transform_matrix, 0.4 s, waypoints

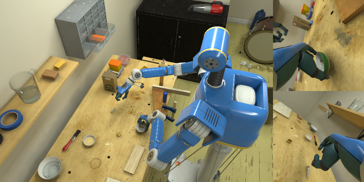R 624 -76 176, 17 26 -95, 52 79 31, 10, tips 18 29 106, 18 65 108, 6 43 74. L 435 9 41, 21 32 -92, -82 57 1, 50, tips 15 -3 125, 15 -90 126, 7 -45 63. Base. Camera 147 856 1436, 24 -62 -75, -94 -33 -2
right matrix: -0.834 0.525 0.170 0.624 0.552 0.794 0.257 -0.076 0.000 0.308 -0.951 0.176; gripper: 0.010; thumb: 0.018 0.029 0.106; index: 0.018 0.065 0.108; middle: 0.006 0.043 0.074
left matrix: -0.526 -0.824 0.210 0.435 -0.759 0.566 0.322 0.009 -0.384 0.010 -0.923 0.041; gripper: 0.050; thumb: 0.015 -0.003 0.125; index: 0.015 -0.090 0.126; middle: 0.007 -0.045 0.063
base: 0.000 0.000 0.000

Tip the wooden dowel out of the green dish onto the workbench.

right matrix: -0.834 0.525 0.170 0.624 0.552 0.794 0.256 -0.077 -0.001 0.308 -0.952 0.176; thumb: 0.017 0.030 0.106; index: 0.017 0.065 0.107
left matrix: -0.567 -0.823 0.044 0.465 -0.819 0.568 0.076 -0.011 -0.087 0.007 -0.996 0.045; gripper: 0.034; thumb: 0.015 -0.016 0.126; index: 0.016 -0.076 0.126; middle: 0.007 -0.044 0.064
